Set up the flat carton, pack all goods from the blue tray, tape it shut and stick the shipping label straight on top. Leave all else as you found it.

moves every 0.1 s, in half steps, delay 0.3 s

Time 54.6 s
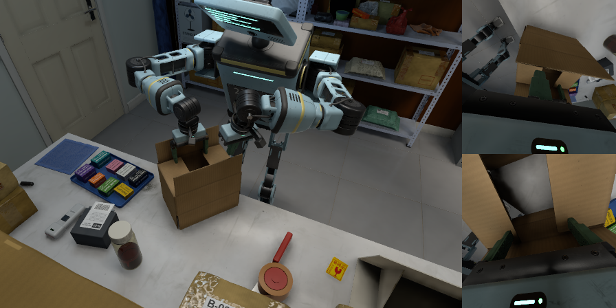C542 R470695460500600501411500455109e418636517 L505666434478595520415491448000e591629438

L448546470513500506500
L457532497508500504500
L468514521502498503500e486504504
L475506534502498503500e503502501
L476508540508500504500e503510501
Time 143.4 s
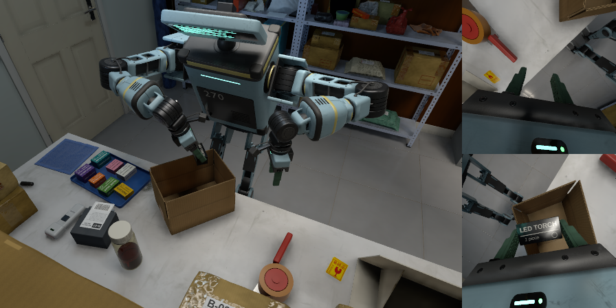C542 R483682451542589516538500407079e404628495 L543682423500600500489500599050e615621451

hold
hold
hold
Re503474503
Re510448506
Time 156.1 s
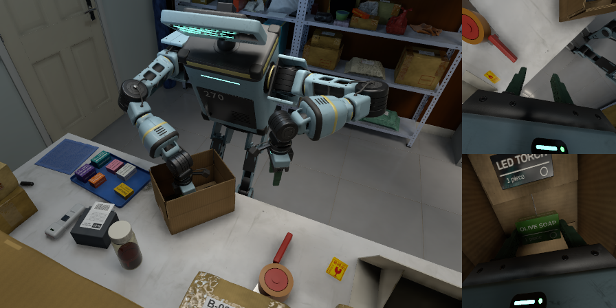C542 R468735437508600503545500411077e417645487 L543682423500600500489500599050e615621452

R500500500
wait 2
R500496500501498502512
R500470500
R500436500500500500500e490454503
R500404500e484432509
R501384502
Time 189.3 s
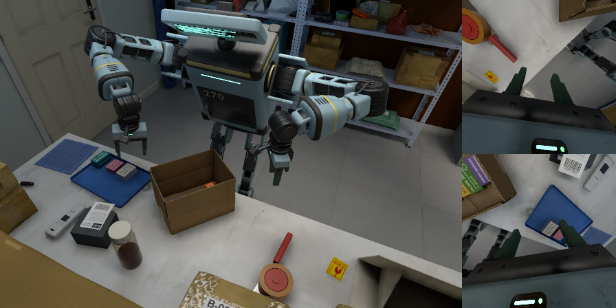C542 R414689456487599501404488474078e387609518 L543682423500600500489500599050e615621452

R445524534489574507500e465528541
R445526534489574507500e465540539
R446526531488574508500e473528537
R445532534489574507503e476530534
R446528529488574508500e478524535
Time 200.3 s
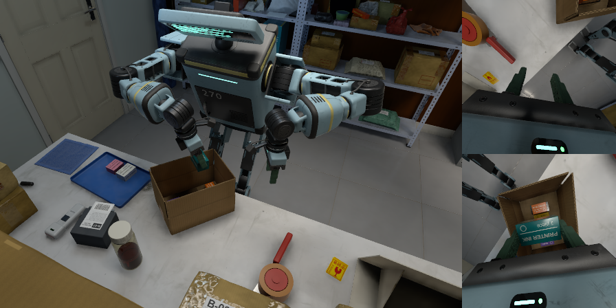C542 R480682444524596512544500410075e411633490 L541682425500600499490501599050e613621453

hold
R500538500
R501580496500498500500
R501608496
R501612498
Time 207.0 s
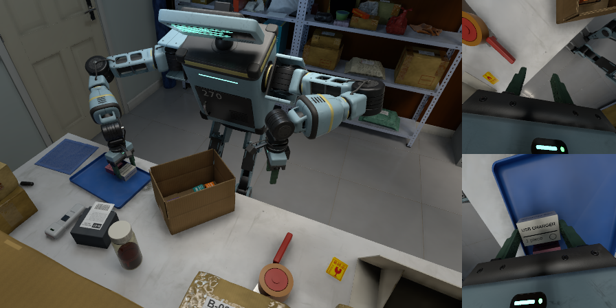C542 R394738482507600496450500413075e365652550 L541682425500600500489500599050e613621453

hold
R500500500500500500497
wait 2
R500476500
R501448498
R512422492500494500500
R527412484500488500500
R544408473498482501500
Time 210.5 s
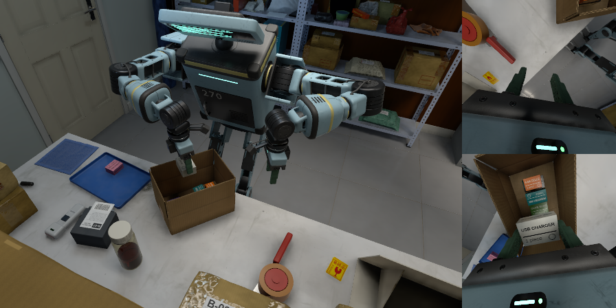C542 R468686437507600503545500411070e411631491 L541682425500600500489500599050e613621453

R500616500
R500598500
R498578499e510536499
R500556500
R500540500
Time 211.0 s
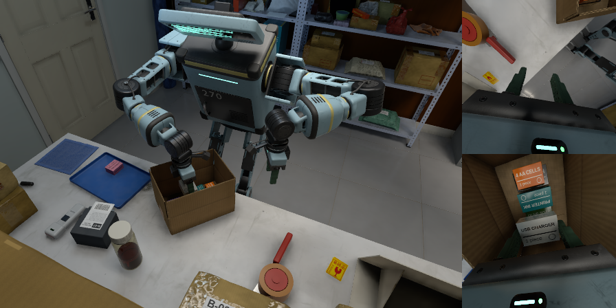C542 R468719438507600504545500411070e412650490 L541682425500600500489500599050e613621453

R500520500
hold
hold
hold
hold
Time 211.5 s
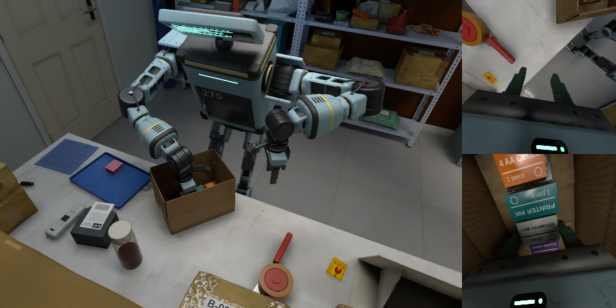C542 R468730438507600504545500411071e414654490 L541682425500600500489500599050e613621453

hold
R500482500500500500513
R500452500
R500418500
R502390501
R501378502
R495378504500502500500
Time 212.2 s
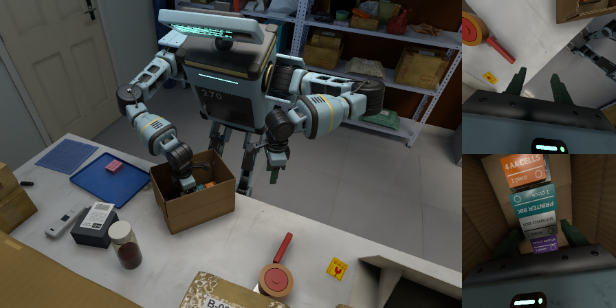C542 R468723438507600503545500411083e413652490 L541682425500600500489500599050e613621453

R480394512500506500500
R461418523501512502500
R438446538502518501500
R416472550502524501500e425474552
R400494559501528502500
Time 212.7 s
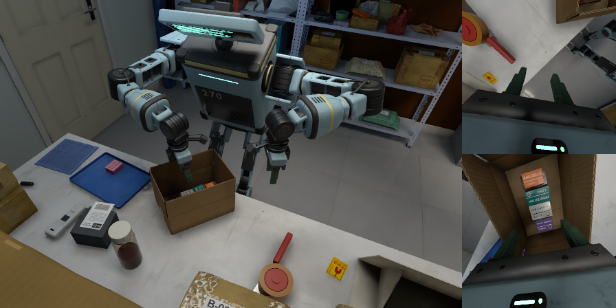C542 R465693439507600503542499409083e408636492 L541682425500600500489500599050e613621453

R395510562501530504500
R393522563501532504497
R395530562501532504500
R395538562501532504497e435512586
R396542560501532504500
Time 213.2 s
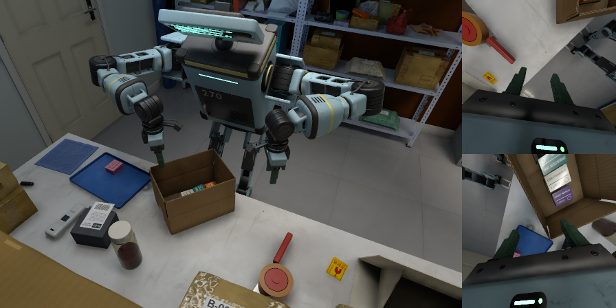C542 R441689454505600502519501402083e388631507 L541682425500600500489500599050e613621453

R396544560501532502500
R397548562501532502500
R397548562501532504497
R396546560501532504500e472516588
R396546560501532504500e479514589
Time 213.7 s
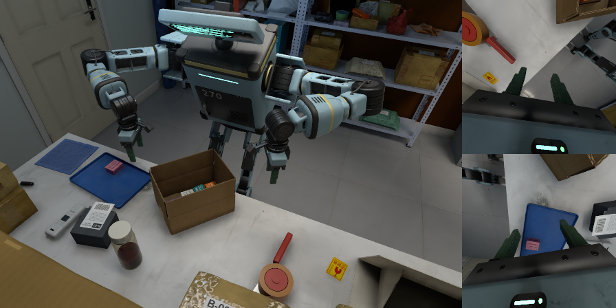C542 R413700470503600501489501401080e370635531 L541682425500600500489500599050e613621453

R397546562499532504500e485516587
R411540554499528504497
R434530539501520502500
R462516521501512502500
R486506508
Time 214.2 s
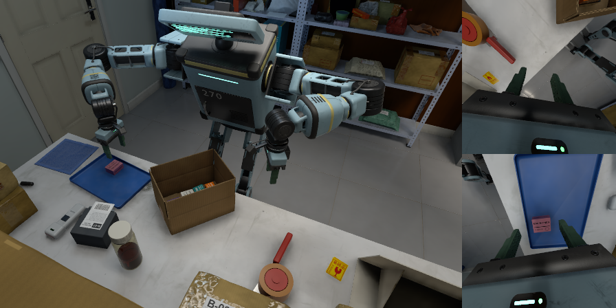C542 R385713487500600500460500408074e363640556 L541682425500600500489500599050e613621453

hold
hold
hold
R499542496500500500503
R496580493500500500504
R496590495
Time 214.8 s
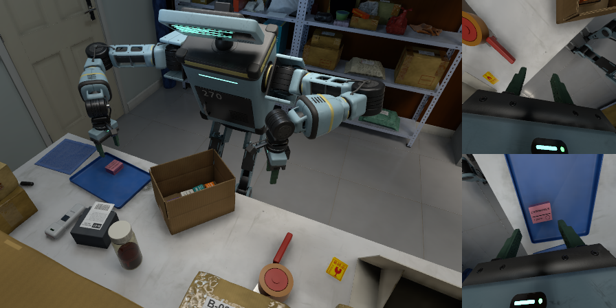C542 R378715491499600501453500412074e362642563 L541682425500600500489500599050e613621453

R499574496
R500564500e503516481
R500552500
R498530501
hold
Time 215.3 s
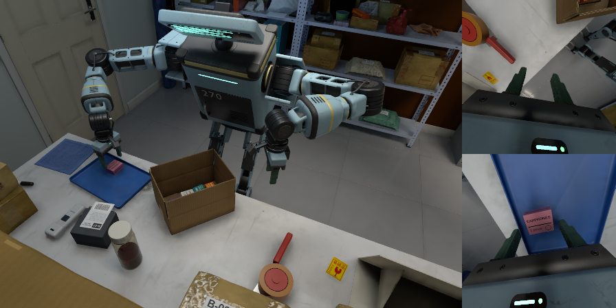C542 R378732490499600501453500412078e363648559 L541682424500600500489500599050e613621453

R500500500
R500500500500500500497
hold
R500500500500500500497
hold
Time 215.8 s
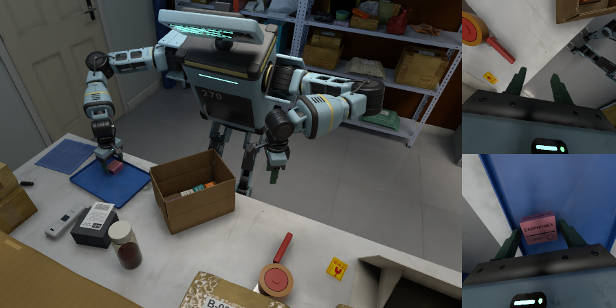C542 R378739490499600501453500412078e363650557 L541682425500600500489500599050e613621453

R500500500500500500497
hold
R500500500500500500497
hold
R500500500500500500497
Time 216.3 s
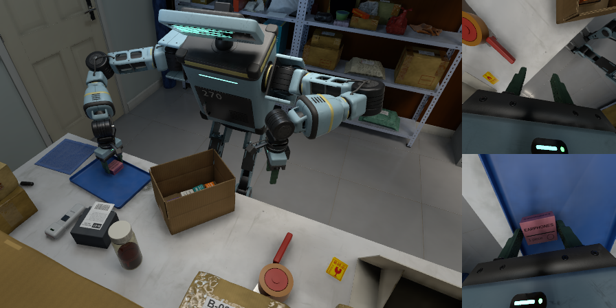C542 R378739490499600501453500412069e363650557 L541682425500600500489500599050e613621453

hold
R500500500500500500497
hold
R500500500500500500497
hold
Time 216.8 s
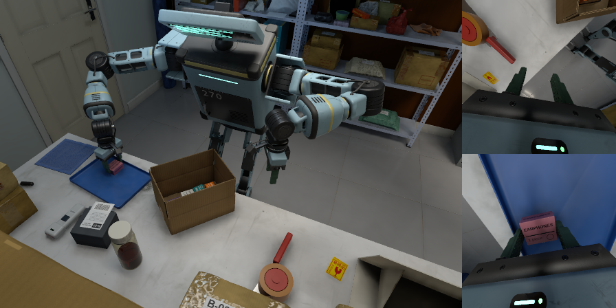C542 R378739490499600501453500412063e363650557 L541682425500600500489500599050e613621453

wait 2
R502474499
R503446497
R515422488500496500500
R533416476500488500500
R553418460500480500500
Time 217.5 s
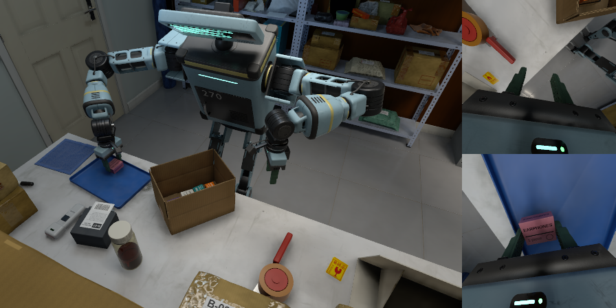C542 R378736490499600501453500412059e363649557 L541682425500600500489500599050e613621453

R571424447500474500500e509470442
R584428437500470500500e514468423
R590432434500468500500e522470413
R592436433502466499500
R589432432500466500500
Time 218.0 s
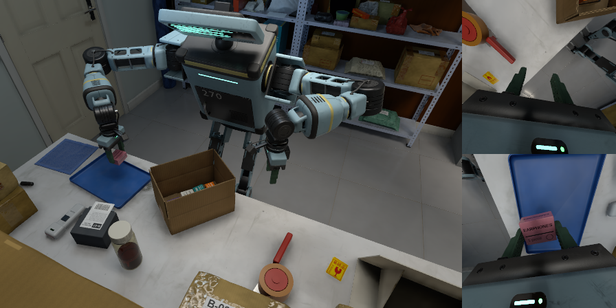C542 R393713478498600500471499404059e365641547 L541682425500600500489500599050e613621453

R590434434500466500500
R591432431500468500500
R593438431500468500500e557466414
R595444430500466500500e566466415
R596456428500466500500
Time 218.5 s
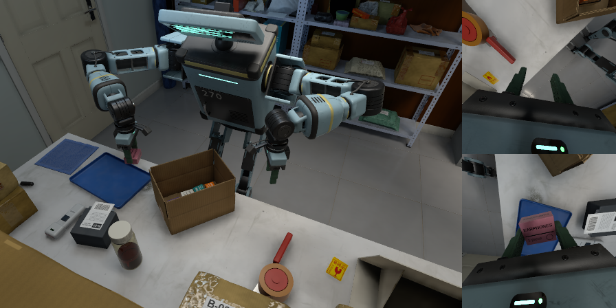C542 R415697462499600500499500400059e372635528 L541682425500600500489500599050e613621453

R598468427500468500500
R600480425498468501500
R598490425498468501500
R577496441500474500500
R552500463500484500500
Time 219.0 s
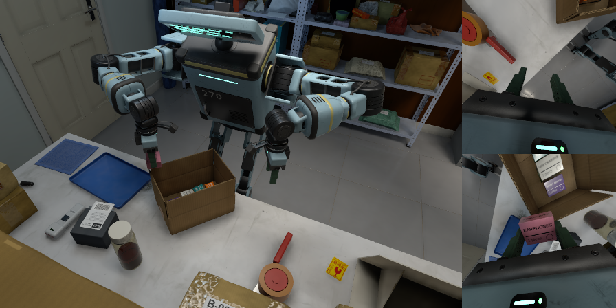C542 R441685443499600500529501404059e391628505 L541682425500600500489500599050e613621453

R524500481498492501500
hold
hold
hold
hold
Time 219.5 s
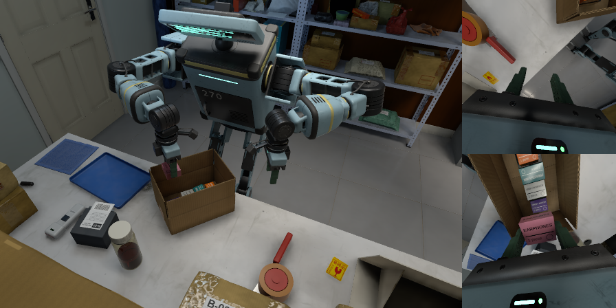C542 R456684431498600500545501411059e409629492 L541682425500600500490500599050e613621453

hold
R498502501
hold
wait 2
R500534500
R500570500
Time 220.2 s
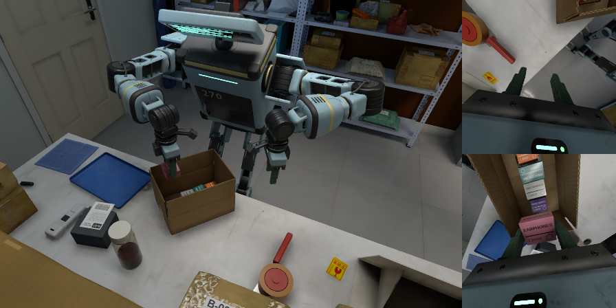C542 R456684431498600499545500411059e409629492 L541682425500600500489500599050e613621453

R498598501e497544497
R498606499
R500612500
R502610499
R499590498
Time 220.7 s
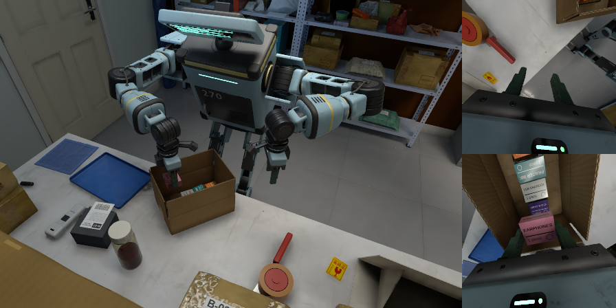C542 R455703431498600500545500411059e408638492 L541682425500600500489500599050e613621453

R499570498
R500550500
R501536502
R500518500
hold
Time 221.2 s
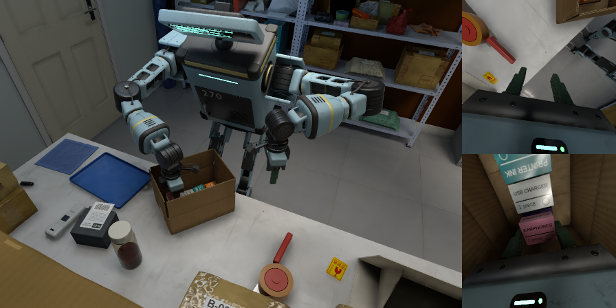C542 R455724431498600500545500411059e410649491 L541682425500600500489500599050e613621453

hold
hold
R500500500 L484500509500488500500
R500502500 L467498517500476500500
L451498524500464500500
R500498500500500500513 L441496529500456500497
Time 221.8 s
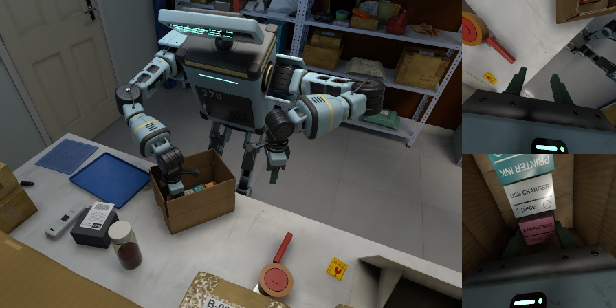C542 R456727432498600499545500411059e411652491 L541682425500600500489500599050e613621453

R500470500 L436496532500454500500e448468477
R500434500 L436496532500454500500
R500400500 L436496532500454500500
R501382502 L436498532500454500500
R496376501500504500500 L436496532500452500500
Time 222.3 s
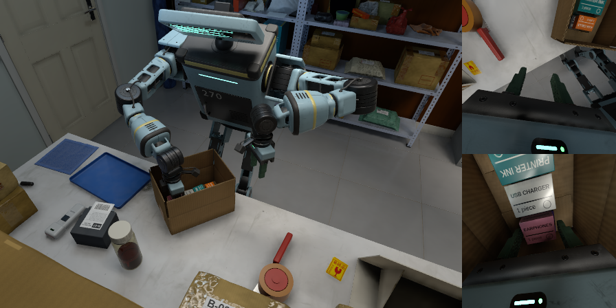C542 R456723431498600499545500411072e410648491 L526681432500600500454500589050e600614447

R488388503500510500497 L438496530500452500500e437470488
R473410507500522500500 L436496530501452502500e436470493
R460434511501536498497e472458520 L436496532501452502497e434474493
R442458514501552498500 L436496532500454500500e432476496
R430474515499562498497 L436496530500454500500e431478498
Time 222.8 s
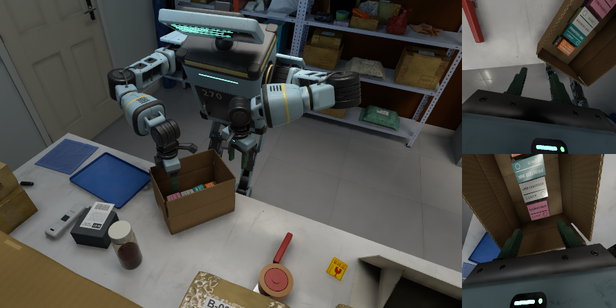C542 R454696432498600499542500409069e407635492 L511681440500600500423501564047e586608443

R422490517500566500500 L436498532500452500500e430480503
R422486517500568500497 L436496530500452500500e431478506
R424488517499570498500 L438496532500454500500e430478511
R424488517499570498497 L438496532500454500497
R422492517499570498500 L438498532500452500500
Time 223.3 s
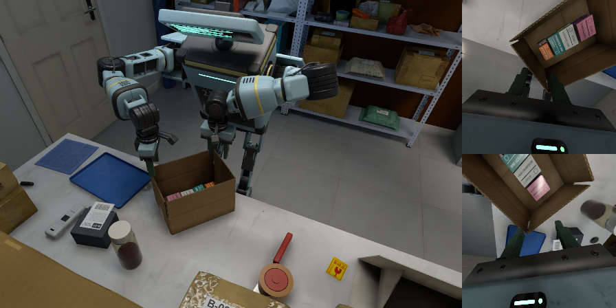C542 R438685435499600500495500400063e397628500 L494680448500600500403500526044e567602442

R420490518499570498497 L436496530500452500500
R420490518500568500500 L436496530501454502500
R426490516500566500497 L440496529501456502500
R442492514500552500500 L454498523500466500500
R461494509500534500497 L469498517500476500500
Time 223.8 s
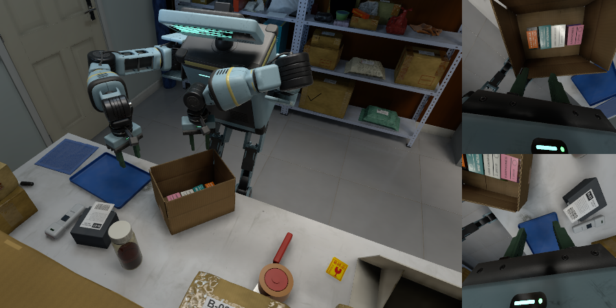C542 R415682441500600500431500428054e384627512 L475679458500600500402500478041e545597447

R482496503500516500500 L486500508
R496498501500506500497
hold
R500500500500500500497 L500500500500500500500
hold
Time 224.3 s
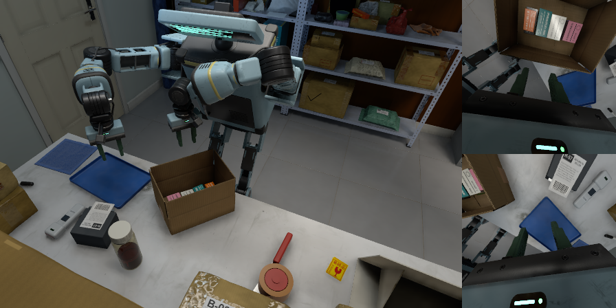C542 R404680443500600500410500456044e380626517 L466678462500600500410500456041e537596450

B498504500
B496511501
B493518501
B491525501
R506498498500500500497 B489530502
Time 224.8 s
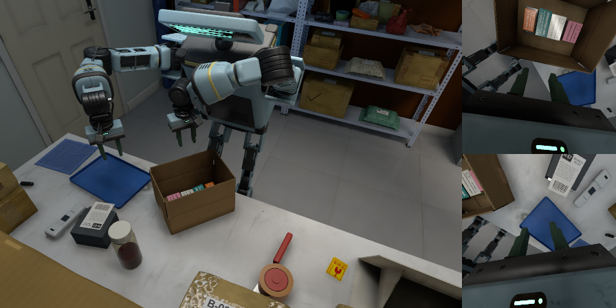C542 R404680443500600500410500456042e381626517 L466678462500600500410500456041e538596451

R502500499 B487532502
B487533502
B488531502
B490528502
B491523501
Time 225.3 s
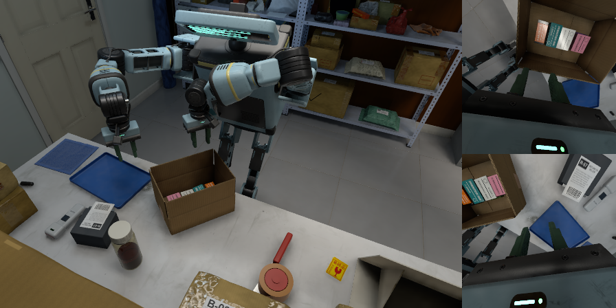C542 R420680442501600500410501456039e396626515 L481678461500600500410500455041e553596450

B494516501
B497508500
hold
hold
hold
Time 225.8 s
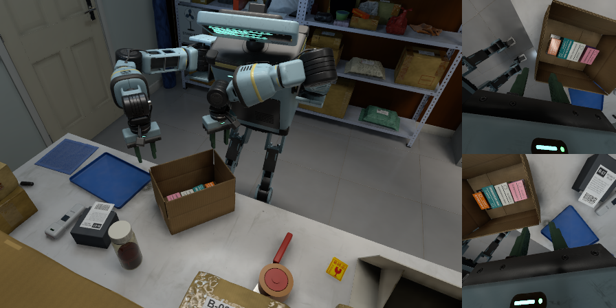C542 R435680440500600500411500455039e410626514 L497678461500600500411500455041e568596450

hold
hold
hold
hold
E498499
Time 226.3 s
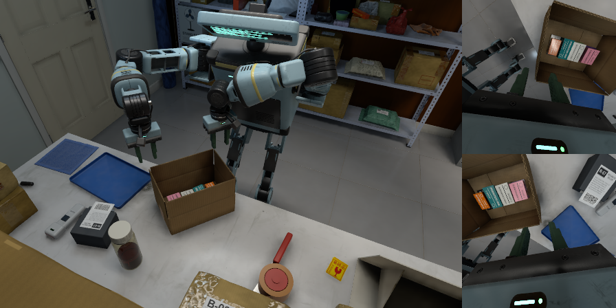C542 R435680441501600500410501455039e411626514 L497678461500600500411500455041e568596449

E482496
E456491
E432486
E425485
E442488
hold
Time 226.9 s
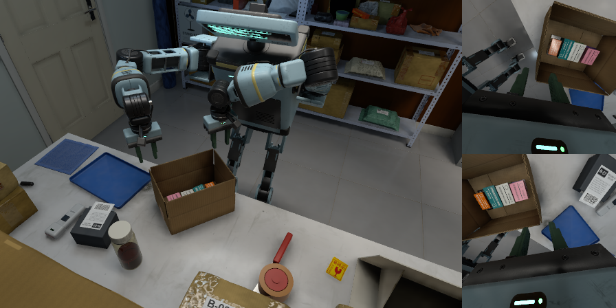C542 R435680441500600500410500455039e411626514 L497678461500600500411500455041e568596449

hold
hold
hold
hold
hold
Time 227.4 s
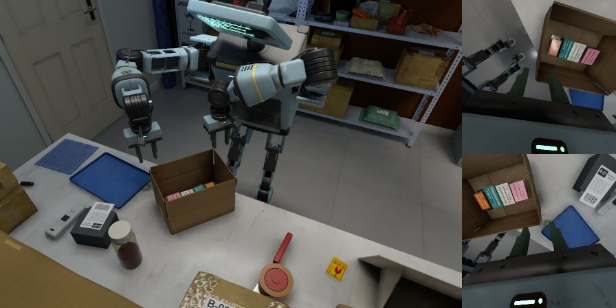C542 R435680441500600500410500455039e411626514 L497678461500600500411500455041e568596449

hold
Le503512491
Le509530477
Le508544470
Le508548470
Le505544475
hold
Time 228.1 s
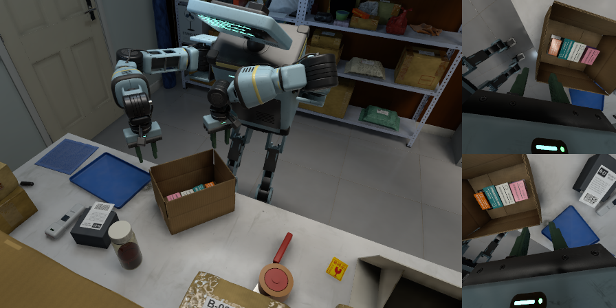C542 R435680441501600500410500455039e411626514 L497678461500600500411500455041e569598447

hold
hold
hold
R503550501 L502552499
R506594501500500500497 L501600497499504503496
R506602501 L498606497496508508500
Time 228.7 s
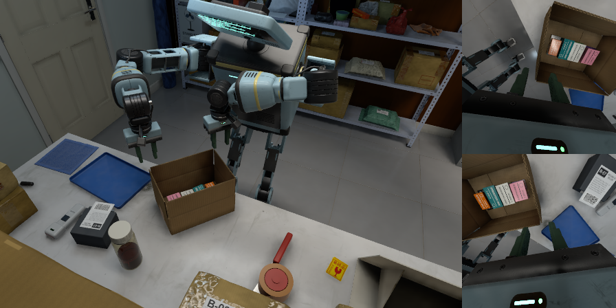C542 R435680441501600500410500455039e411626514 L497678461500600500411500455041e570606442

R508570502500500500507 L488574494491510516507
R526542514503500493500 L473542492487514523500
R545522523508500483522 L457520486482520530513
R555510528511500478500 L445510480477524533500
R561512533513500477521 L444510478473526535500
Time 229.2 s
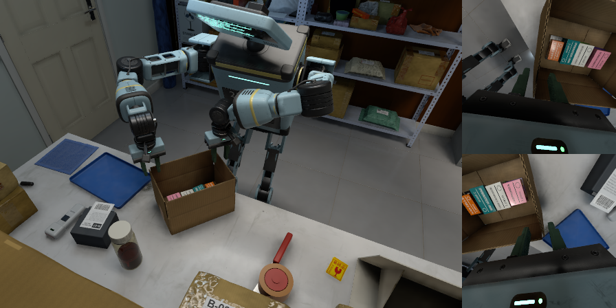C542 R437698441501600501410501456036e410635513 L496698459494600497409494459044e568615439

R565518531510500479500 L451520482473524535500
R562526530507500485525 L460530488474524533495
R558534528502500496500e502508496 L478540496474522530500e511562480
R551540525496500508517 L493544500476518526491e528594474
R546544522491498518500 L511546505480514521500e542608473
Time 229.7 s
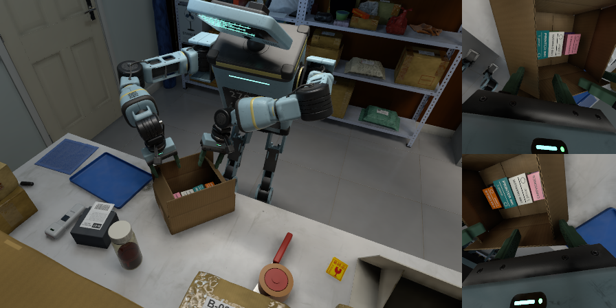C542 R451702448517598509412519457078e410640513 L484702455464591481410461484057e568618439

R537546516487500523500 L522542507484510519491e544596482
R531542503489500520500 L531540506491506511500e545580488
R526530489493500515500 L533530502497502502491e544564494
R522518473 L523520499e532544497
R521512464 L511512498502498499491e517528500
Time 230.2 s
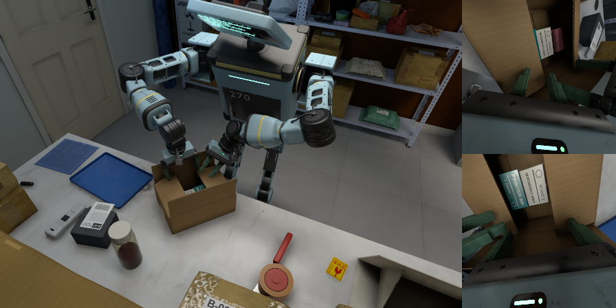C542 R463712454507600503411507456109e412640511 L482712455441576471420441508034e575639433

R516514470
R508518483499498498500 L500504500502500499493
R500516493 L502504499
L501504497500500500497
hold
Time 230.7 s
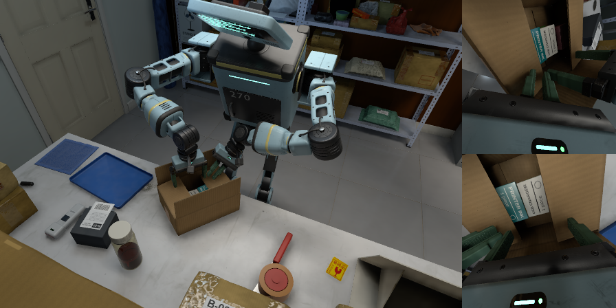C542 R469717449500600500410500456109e419641503 L487716455439574470421439510015e582649433

R499502498
L499502498501498497500
R503502498
R506502498
R510504500
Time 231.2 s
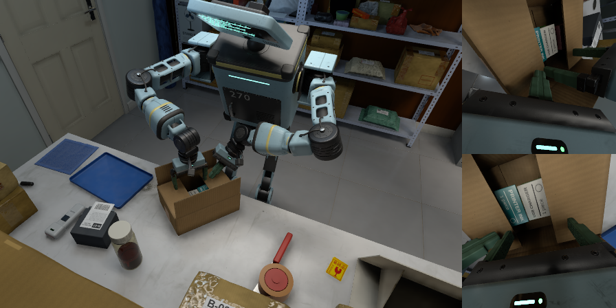C542 R469719448500600500410500456109e419643503 L487716455439574470421439510000e582650433

R508504502
hold
hold
R503502501
hold
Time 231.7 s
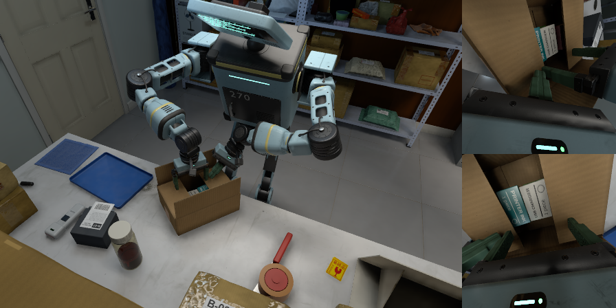C542 R470719448499600500410499456109e420643502 L487716455440574470421440510000e582649433

L506496498503498498500
L532462497515488487500
L560424495525478473508e534436493
L561410480523498467500e555422496
L550422463521526466515
L535432452517542471500e544420508
